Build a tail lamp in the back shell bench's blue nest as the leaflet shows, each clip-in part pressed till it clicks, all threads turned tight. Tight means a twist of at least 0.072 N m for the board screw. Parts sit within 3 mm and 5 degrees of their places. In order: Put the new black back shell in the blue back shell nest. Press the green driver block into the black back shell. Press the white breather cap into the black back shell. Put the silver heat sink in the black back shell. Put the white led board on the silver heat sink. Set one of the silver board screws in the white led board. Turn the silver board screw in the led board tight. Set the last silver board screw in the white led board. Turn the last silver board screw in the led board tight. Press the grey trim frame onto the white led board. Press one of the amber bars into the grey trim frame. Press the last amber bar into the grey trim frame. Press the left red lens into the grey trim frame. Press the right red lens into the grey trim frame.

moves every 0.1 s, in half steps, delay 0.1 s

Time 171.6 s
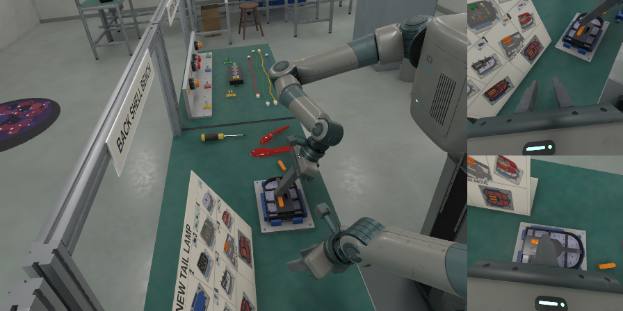C537 R518693450446584498496500600000e537631533 L523687379462581545576500565040e604595296

R528478627501488492500e531466642
R526492631500486490527e546470649
R525506629502486489500e558476645
R524516628502486489519e571478646
R525528626502486489500e582484638
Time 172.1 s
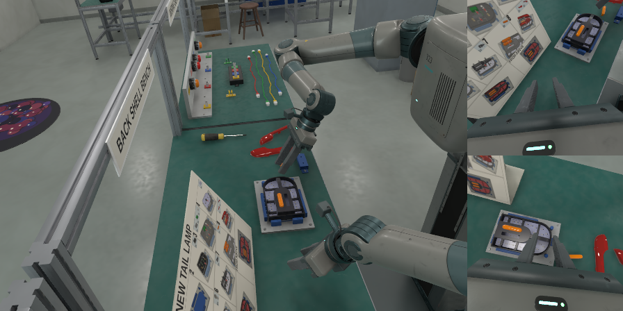C537 R524690478452588493486500599054e545623563 L524686380462581545576500565040e605595296

R525534626502486489520e591484634
R525540622503486490500e593484618
R522540612501488492500
R515534577501492494500
R509526540
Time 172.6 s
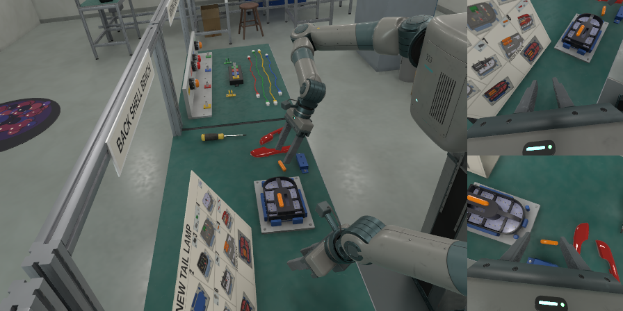C537 R529698504460591490476500597078e565619591 L524686380462581545576500565040e605595296

R504514512
R502506503
hold
hold
hold
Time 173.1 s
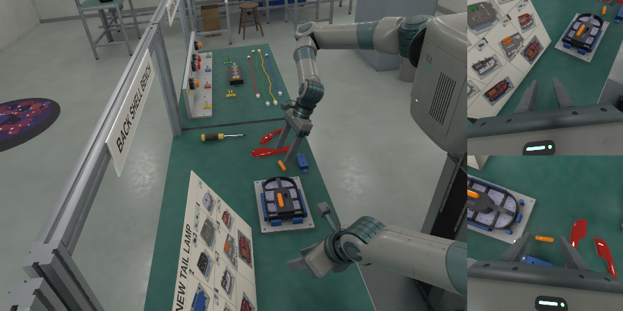C537 R530701507461591490475500597078e570620596 L524687380462581545576500565040e605595296

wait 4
R500498500
hold
hold
R502500499
hold
hold
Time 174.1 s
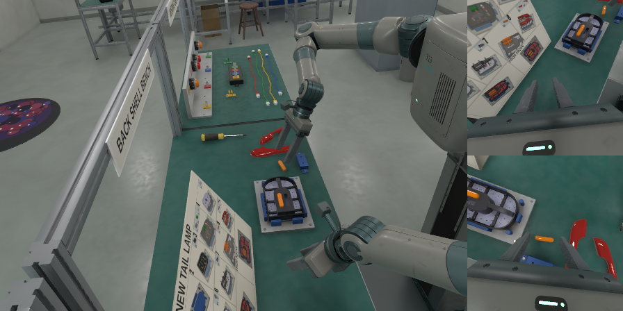C537 R530701507460591490475500597078e570620596 L524687380462581545576500565040e605595296

hold
R498520501
R494540499
R493550500
R494544499e495520489
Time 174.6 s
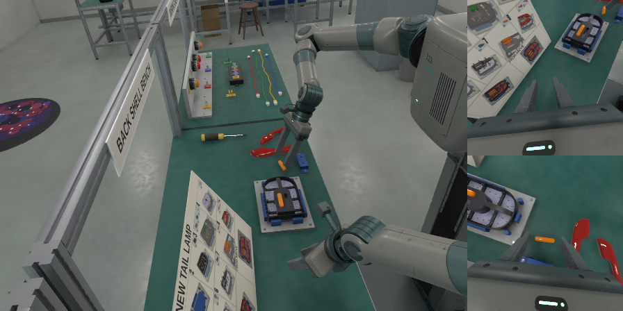C537 R529705507461591490475500597078e570622595 L524687380462581545576500565040e605595296

R497538500
R500532500
R503520500
hold
hold
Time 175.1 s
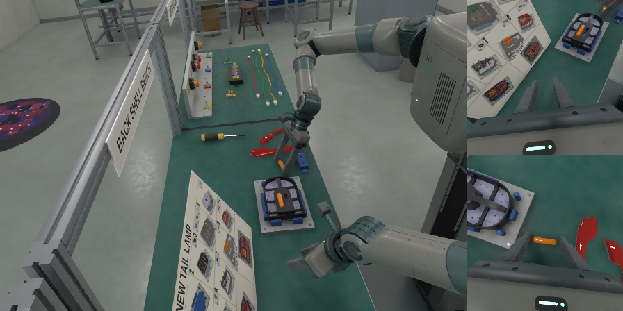C537 R528713507460591490475500597078e569626593 L524687380462581545576500565040e605594296

R501500502500500500495
hold
R501498502500500500495
R503498500
R503498500500500500495
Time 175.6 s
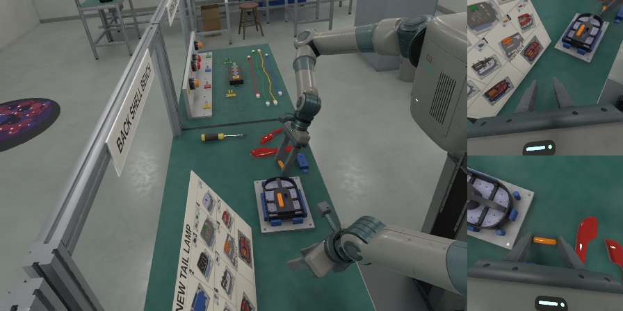C537 R528713507461591490475500597068e570626593 L524687380462581545576500565040e605594296

hold
R503498500500500500495
hold
hold
hold
R502460499500500500495
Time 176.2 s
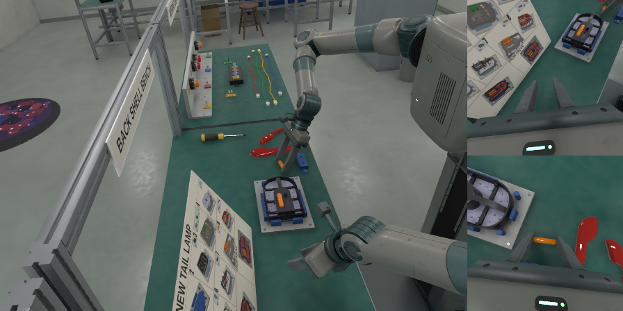C537 R528713507461591490475500597062e569626593 L524687380462581545576500565040e605594296

R501424492e487462499
R498404462500504500500e459456473
R498410428500508500500e430468439
R497428395500512500500e406486397
R495444374502514499500e395496368
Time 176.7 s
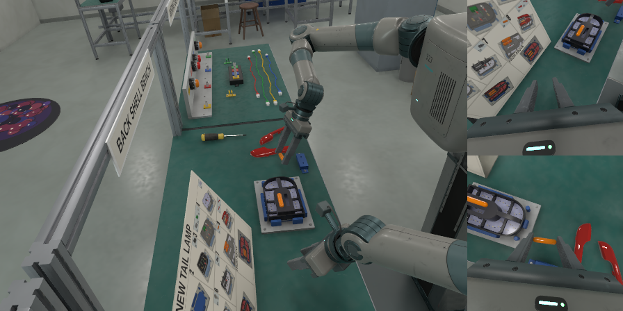C537 R528697498460591491478500598062e564620590 L524686380462581545576500565040e605595296

R496460361500516500500e399506349
R495470357500516500500e410510336
R497484356498516501500e426518332
R497496356498516501500e442522333
R498512365498514501500
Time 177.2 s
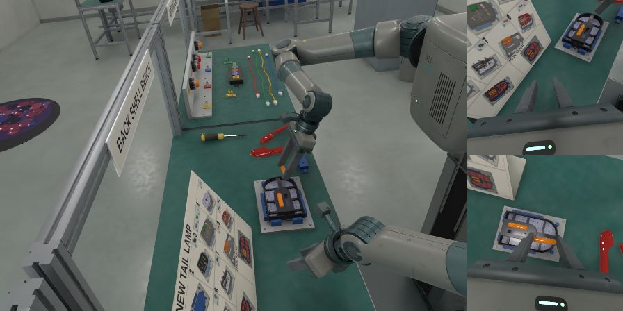C537 R525690467460592496490500600062e542621557 L524687379462581545576500565040e605595296

R498524382498512501500
R499534425498508501500
R501536467
R502526496
hold
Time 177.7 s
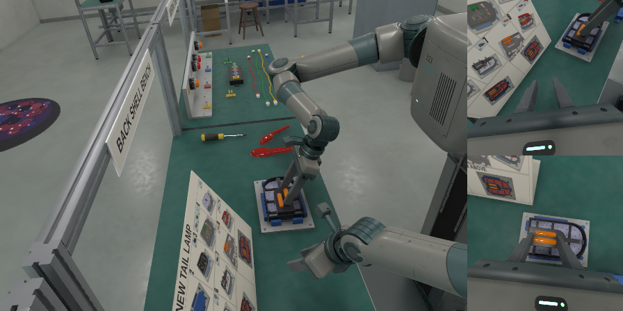C537 R525696447460591499498500600062e536628532 L524687379462581545576500565040e605594296

R501502504500500500500
hold
hold
hold
hold
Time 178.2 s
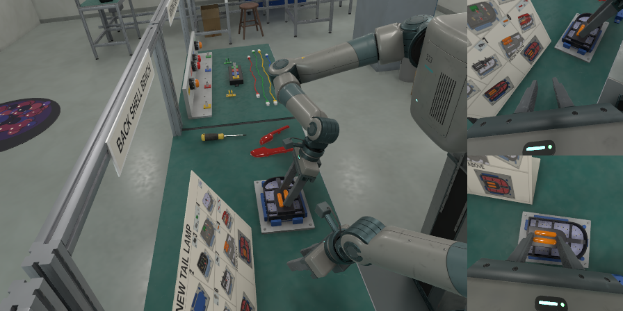C537 R525697448460591499497500600062e537629532 L524687379462581545576500565040e605594296

hold
hold
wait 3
R504498502500498500500
R504500502500496500500
hold
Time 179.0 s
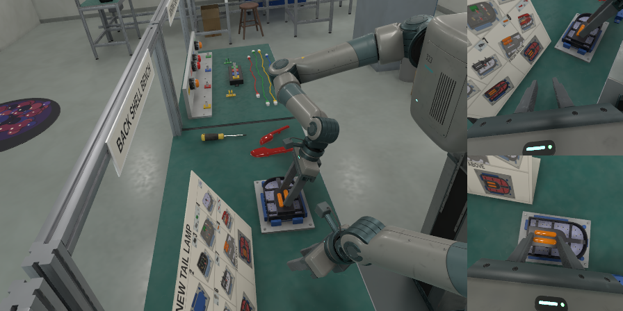C537 R525697448460592499497500600062e537629532 L524687379462581545576500565040e605594296

R502500503
R502504503
R502508503
R501510502
R501510502
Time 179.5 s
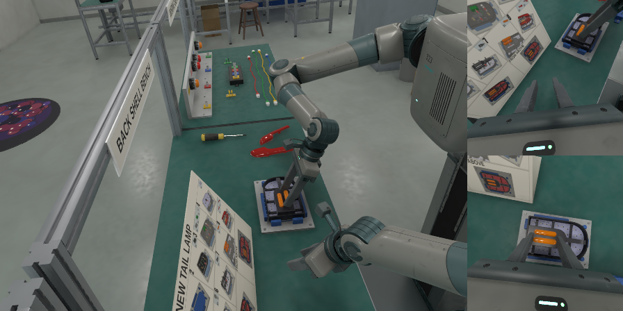C537 R525699448460592498496500600062e537629532 L524687379462581545576500565040e605594296

hold
hold
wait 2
R504500502500500500510
R504500502500500500506
hold
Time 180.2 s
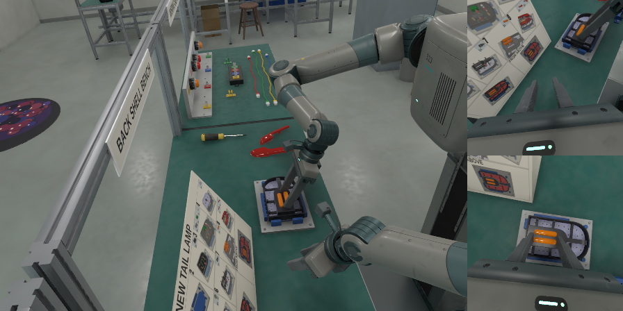C537 R525700448460591498496500600072e537630532 L524687379462581545576500565040e605594296

hold
R501496502
R501482502
R501468502
R501468502
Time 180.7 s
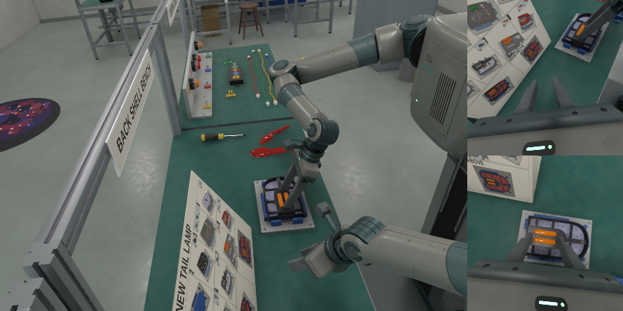C537 R525698448460592498496500600068e537630532 L524687379462581545576500565040e605594296

R502482503500500500460e496486498
R498494501500500500460e497492500
R494502502498500501460e500498500
R494504502498500501472
R498506504
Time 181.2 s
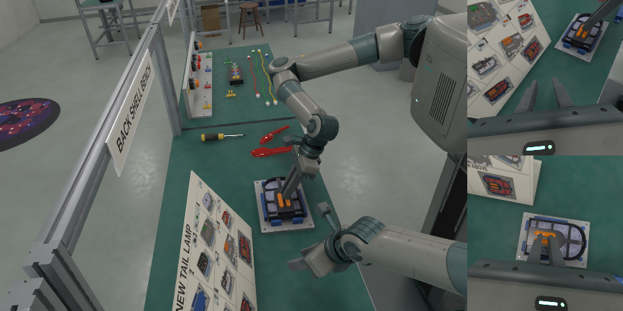C537 R524696448459591498496500600001e536627532 L524687379462581545576500565040e605595296

R501510502
R503516500
R503514500
hold
hold
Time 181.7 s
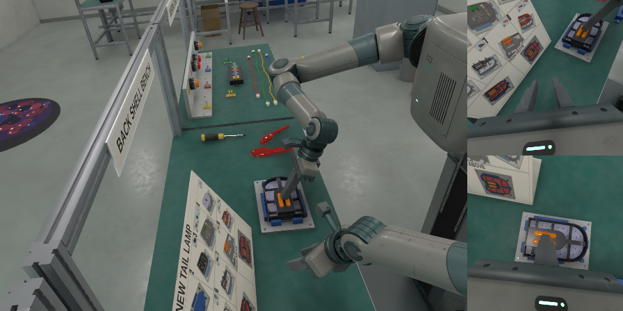C537 R524698448459591498496500600000e537629532 L524686379462581545576500565040e605594296

R502510503
R502516503
R502522503
R502526503502500499500
R502526503
hold
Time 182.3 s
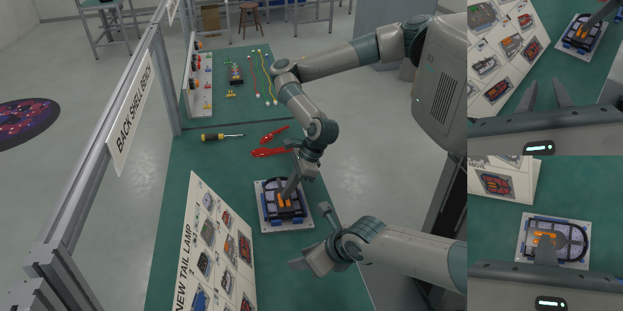C537 R524698448458591498496500600000e537629532 L524686380462581545576500565040e604594296

hold
R501482519500498497500
R497442541503498498500e494452536
R489430581506496498500e499436572
R487442617509494499514
R487470641510494498500
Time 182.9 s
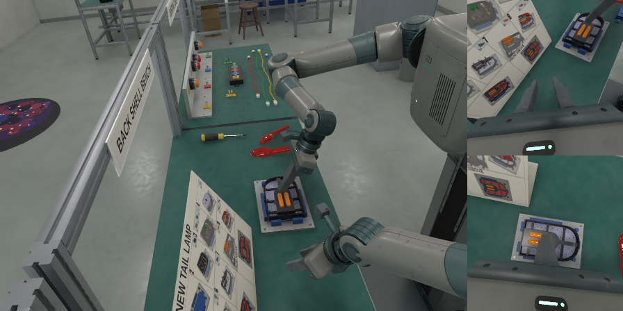C537 R522692454459591499494498600000e536623538 L523687379462581545576500565040e604595296

R484482648510494498524
R481494647510494498500e549470629
R480502646510492498514e558470628
R480510646510492498500e565478618
R482518645513494498513e569486613
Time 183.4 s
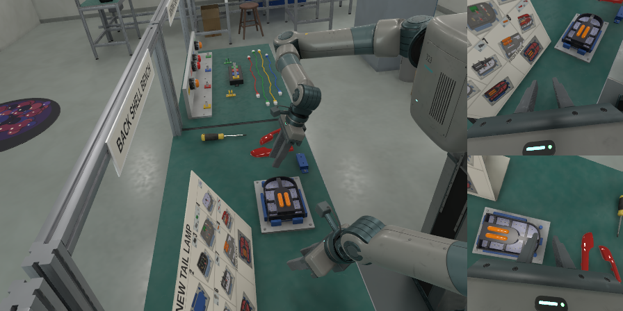C537 R519688486461592504489491599041e546615567 L524687380462581545576500565040e605595296

R482528645512494499500e574490602
R482534642512494499500e575494594
R482538642512492499500e579496589
R482538635510494498500e574498575
R487534597507496500500e552498549
